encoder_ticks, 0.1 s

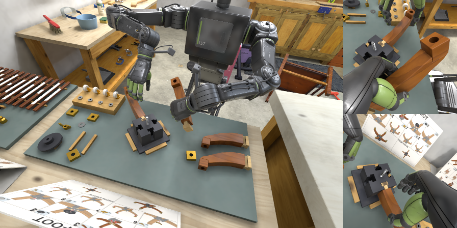R joints 92 51 -90 117 59 -74 66, 499 -173 940, -1 1 -100, 100 6 -1, 60, tips 15 9 124, 21 84 125, 4 84 126, -12 85 122, -28 86 109. L joints 77 11 -66 54 102 -96 -9, 485 14 921, -66 8 -75, -31 88 37, 27, tips 16 -26 124, 21 -69 126, 3 -68 125, -12 -66 122, -26 -65 109. Torso joints 369. Base. Camera 965 128 1385, -66 -23 -72, -40 91 7
3093,2630,1023,3374,2719,1209,2804,60,15,9,124,21,84,125,4,84,126,-12,85,122,-28,86,109,2920,2175,1297,2662,3204,956,1943,27,16,-26,124,21,-69,126,3,-68,125,-12,-66,122,-26,-65,109,369,0,0,2048

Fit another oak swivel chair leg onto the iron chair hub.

3093,2630,1023,3374,2718,1209,2804,60,15,9,124,21,84,125,4,84,126,-12,85,122,-28,87,109,2917,2149,1307,2635,3204,948,1835,12,19,-79,92,20,-34,110,5,-50,118,-12,-59,119,-26,-62,109,369,0,0,2048
